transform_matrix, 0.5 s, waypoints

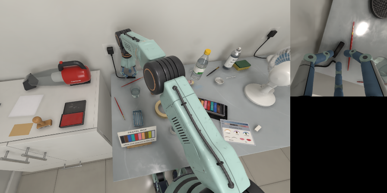R 644 194 44, 3 -1 -100, -99 13 -3, 32, tips 0 -24 146, 21 12 147, -21 12 146. Base. Head -10 56. Camera 53 198 635, 55 -10 -83, -17 -98 0
matrix: -0.128 -0.991 0.030 0.644 -0.992 0.128 -0.008 0.194 0.004 -0.031 -1.000 0.044; gripper: 0.032; thumb: 0.000 -0.024 0.146; index: 0.021 0.012 0.147; middle: -0.021 0.012 0.146
base: 0.000 0.000 0.000
head: -0.176 0.976

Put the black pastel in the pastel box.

matrix: -0.142 -0.989 0.029 0.644 -0.990 0.141 -0.008 0.195 0.004 -0.030 -1.000 0.012; middle: -0.022 0.013 0.147
